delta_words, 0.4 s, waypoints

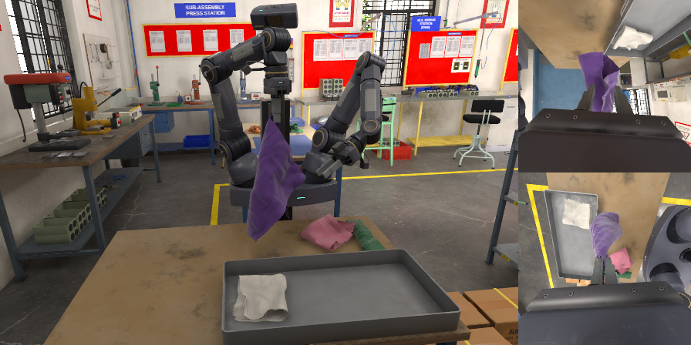R 47 168 1016, 0 100 -5, -26 5 96, 2. L 205 362 1063, -77 53 -34, 31 -15 -94, 35. Base. Camera 665, -1 32 95, 100 3 0

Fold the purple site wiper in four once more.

R right 0 tipaway 0 close 2 L left 27 up 19 away 11 tipnear 4 ccw 6 tipright 11 close 4 B500500500
